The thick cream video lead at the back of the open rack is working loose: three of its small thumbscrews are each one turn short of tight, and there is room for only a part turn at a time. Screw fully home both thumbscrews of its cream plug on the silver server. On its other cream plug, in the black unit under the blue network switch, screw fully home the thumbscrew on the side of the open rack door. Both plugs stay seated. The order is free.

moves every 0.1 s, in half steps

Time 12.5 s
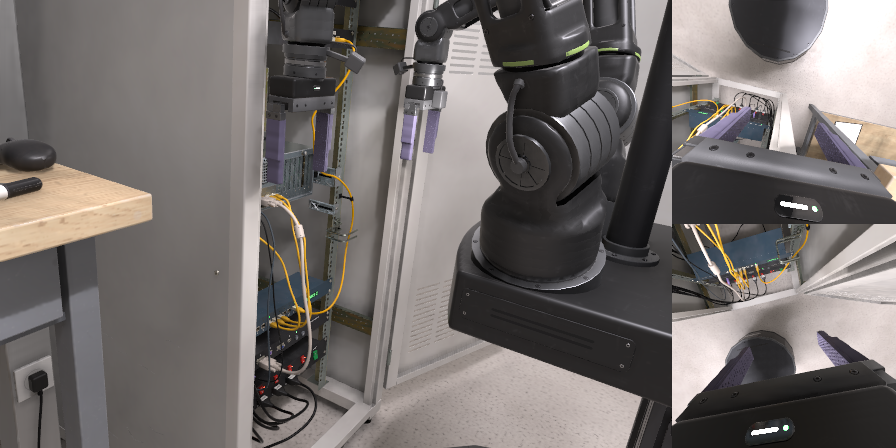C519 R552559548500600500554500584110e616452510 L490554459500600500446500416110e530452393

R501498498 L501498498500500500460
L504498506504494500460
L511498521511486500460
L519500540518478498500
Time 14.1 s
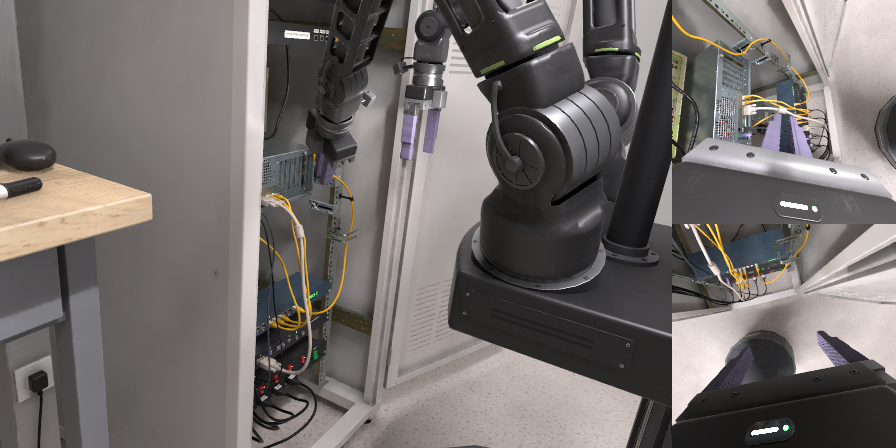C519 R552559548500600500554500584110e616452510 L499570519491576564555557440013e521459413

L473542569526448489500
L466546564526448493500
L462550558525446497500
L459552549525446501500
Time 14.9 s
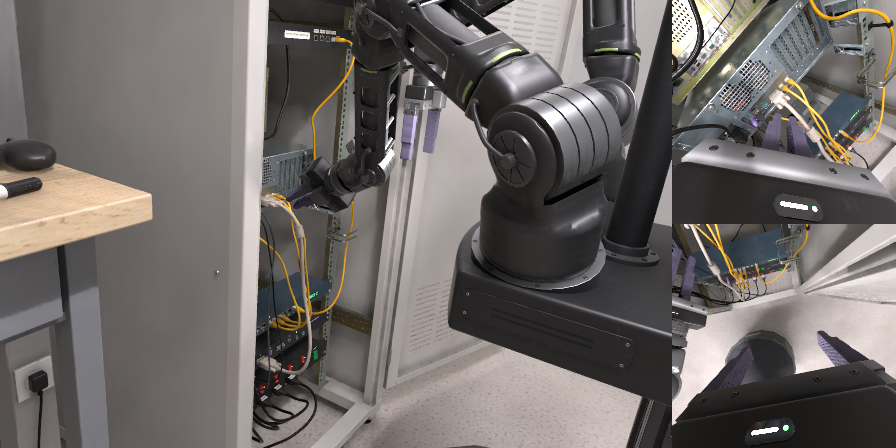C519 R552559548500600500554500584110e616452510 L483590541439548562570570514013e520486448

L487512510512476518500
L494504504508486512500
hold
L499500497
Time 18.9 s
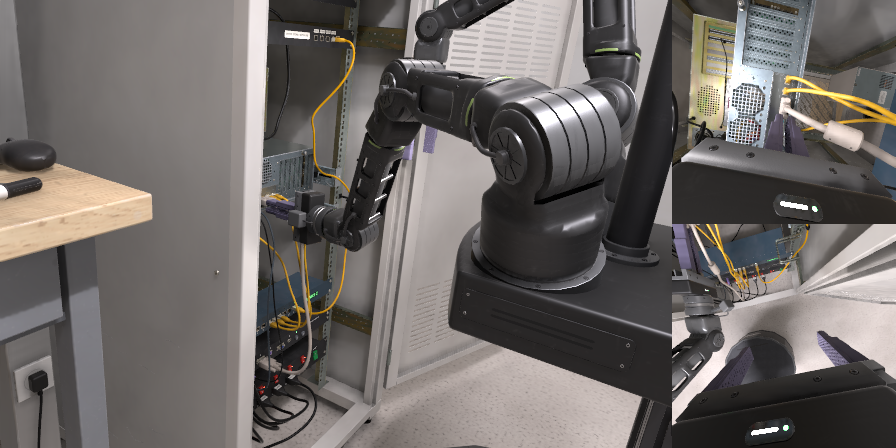C519 R552559548500600500554500584110e616452510 L469596550427507568501600491007e533518466

L501490503419508576500
L502492501443504553500
L502496501477502521500
hold
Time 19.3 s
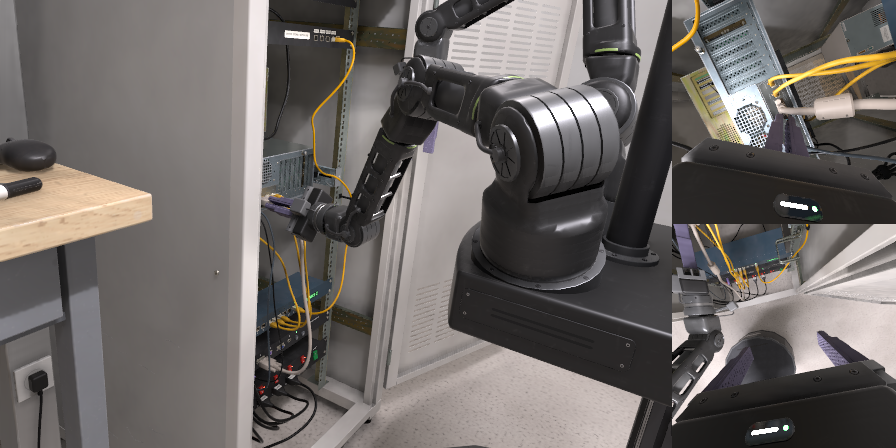C519 R552559548500600500554500584110e616452510 L470595551427508568464580452007e540516468

hold
L500498500502500501510
L500498500502500501506
hold
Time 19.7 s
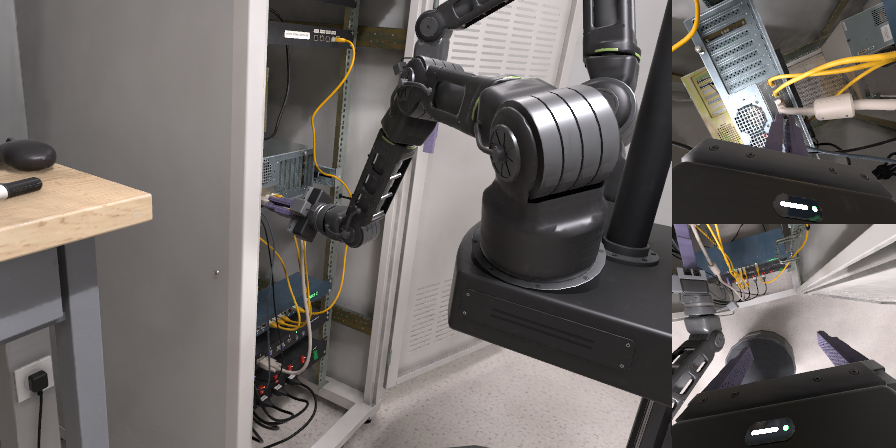C519 R552559548500600500554500584110e616452510 L470595551426507567464580453007e540517468

hold
hold
hold
L502500494503502499500
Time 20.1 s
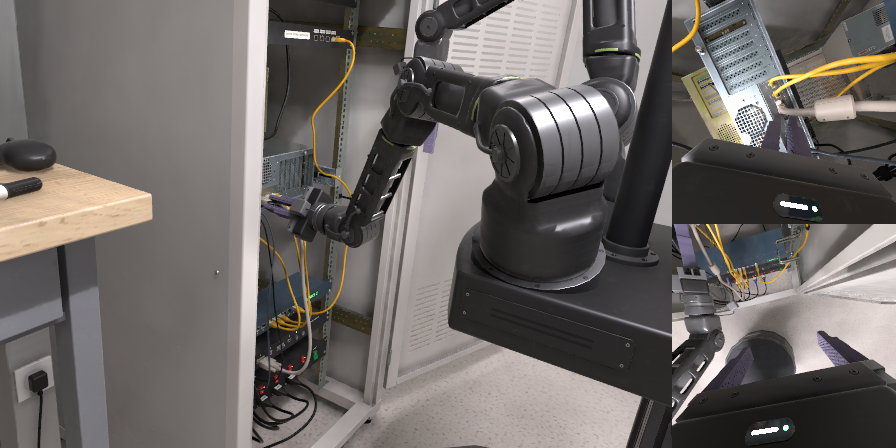C519 R552559548500600500554500584110e616452510 L470595551427507568464581453013e540517468

L509498488507500494500
L511498487517498483500e496492499
L506500490543496461500e477498493
L499504491566494442500e458504486
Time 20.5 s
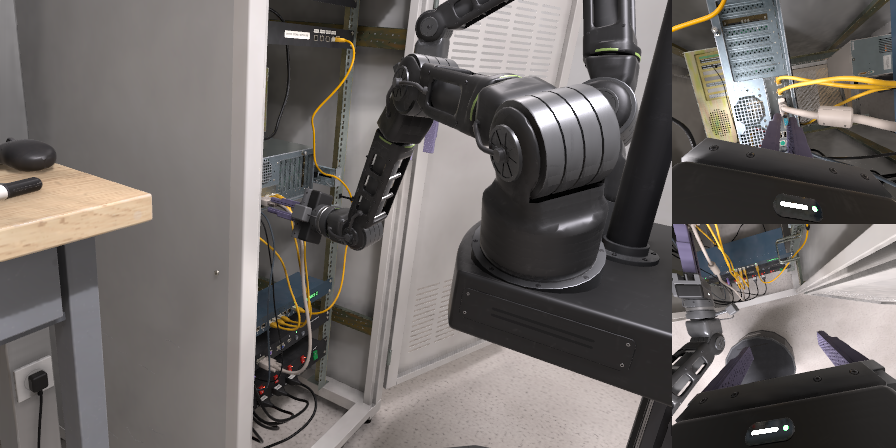C519 R552559548500600500554500584110e616452510 L471596549427507568485595474013e538516468

L498506493573494434500e452504481
R501498498 L499508497574494432500
L497506503574494432500
L495506507566494442500
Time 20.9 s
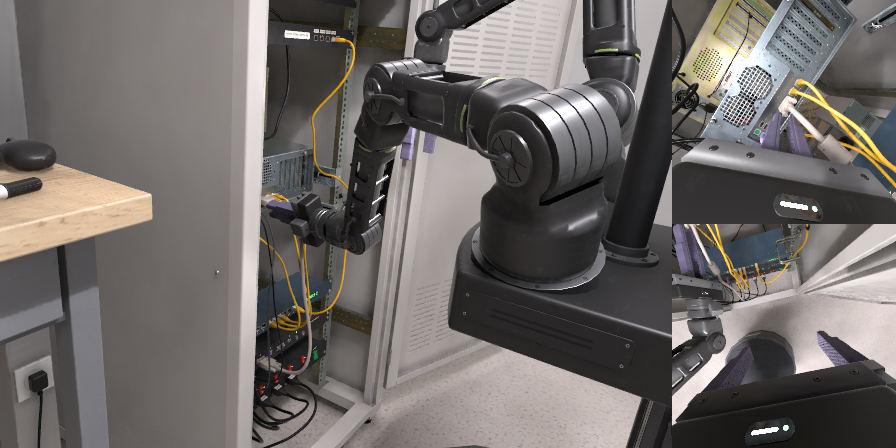C519 R552559548500600500554500584110e616452510 L470598549427507568535589529013e527518463

L494502509539496466500
L495498507514500486500
L499496504504502495500
hold
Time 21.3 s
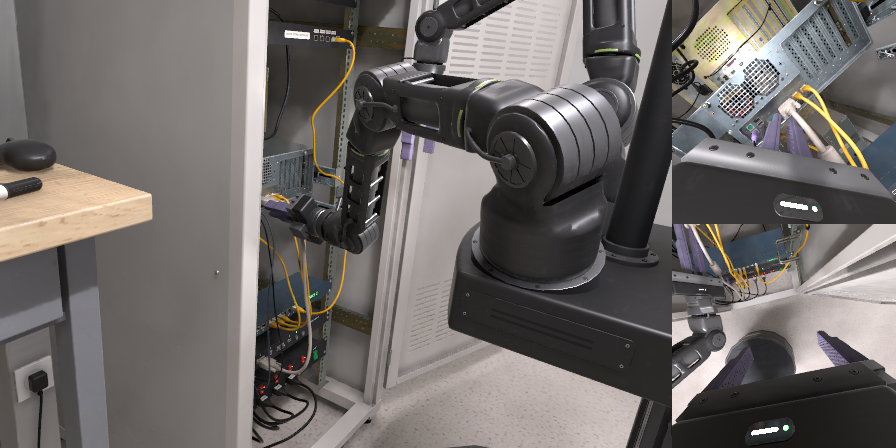C519 R552559548500600500554500584110e616452510 L470598551427507568544581539013e523520461

hold
L501498498
L501498498500500500487
hold
